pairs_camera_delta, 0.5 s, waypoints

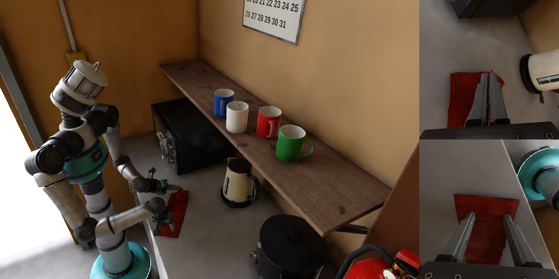R -199 415 1226, 5 65 76, -99 -9 15, 49. L -168 253 1367, 62 20 76, 72 -52 -45, 2. Camera 1055, 0 -82 -57

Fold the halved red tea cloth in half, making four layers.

R: position x=+0 y=+1 z=+1 rotation rx=-0.1 ry=+0.1 rz=-0.1 | L: position x=-31 y=+15 z=+25 rotation rx=-2.3 ry=+3.0 rz=-1.1 grip=+3
